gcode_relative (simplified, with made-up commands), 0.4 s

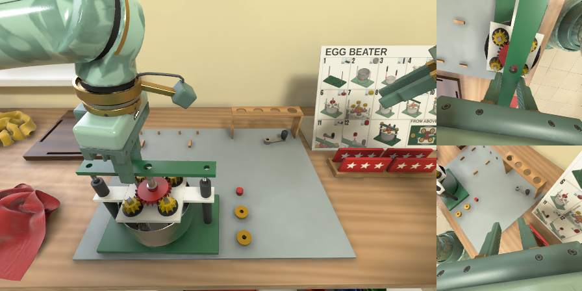R 540 -319 1093, 30 53 -79, 87 -50 0, 32. L 415 141 1033, 1 12 -99, -100 2 -1, 27. Base. Head 0 42. Camera 193 0 1280, 74 0 -67, 0 -100 0

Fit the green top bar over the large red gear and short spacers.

T2 G91 G1 X1.1 Y2.9 Z-2.5 A0.0 B0.1 C0.5 S0.0
